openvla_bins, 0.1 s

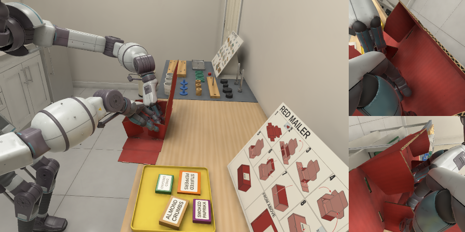R -81 45 1055, 73 61 29, 2 -45 89, 0, tips 21 48 153, 30 68 154, 6 65 154. L -71 -2 1208, 41 73 54, 2 -60 80, 31, tips 22 -32 154, 29 -84 155, 6 -84 155. Base. Camera 1460, 3 -88 -47

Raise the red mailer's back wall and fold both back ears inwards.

129 128 128 127 126 127 0 128 128 128 128 128 128 128 128 128 127 128 128 128 126 128 77 128 128 128 128 128 128 128 128 128 128 128 128
